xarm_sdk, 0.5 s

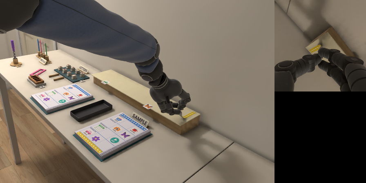R 983 -474 64, 65 11 -75, -65 60 -47, 0, tips 0 -8 176, 15 6 177, -15 6 177. Camera 380 -1062 530, 51 74 -44, 84 -55 5
arm.set_servo_cartesian([982.9, -474.0, 63.8, -147.9, 27.4, -116.6])
arm.set_gripper_position(0)
arm.move_thumb(0.0, -8.5, 175.7)
arm.move_index(15.2, 5.7, 177.4)
arm.move_middle(-15.2, 5.7, 177.5)

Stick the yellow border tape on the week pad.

arm.set_servo_cartesian([1029.4, -467.4, 114.6, -163.7, 15.5, -122.6])
arm.move_thumb(0.0, -6.7, 174.8)
arm.move_index(15.2, 4.6, 177.3)
arm.move_middle(-15.2, 5.0, 176.7)
